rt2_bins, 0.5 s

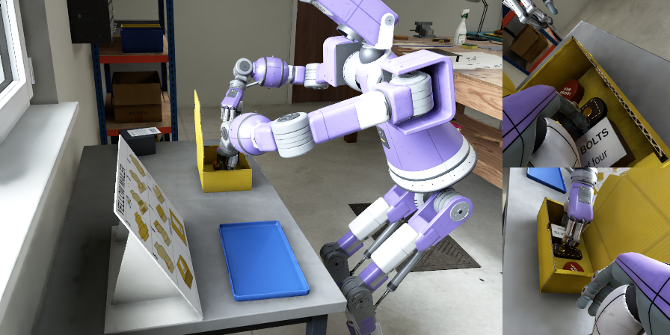R 430 -430 114, 1 0 -100, 57 82 0, 31, tips 15 24 124, 24 70 125, 6 70 125, -10 40 66. L 494 -166 22, 14 0 -99, -1 100 0, 46, tips 15 -15 125, 24 -76 126, 7 -76 125, -10 -42 56. Base. Camera 685 1249 655, -18 -91 -39, -98 18 2

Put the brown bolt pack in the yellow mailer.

0 128 128 128 128 128 128 180 128 128 128 128 127 128 128 127 129 128 128 129 128 129 128 128 128 128 115 128 141 129 128 121 129 128 120 129 128 128 128 128 128 128
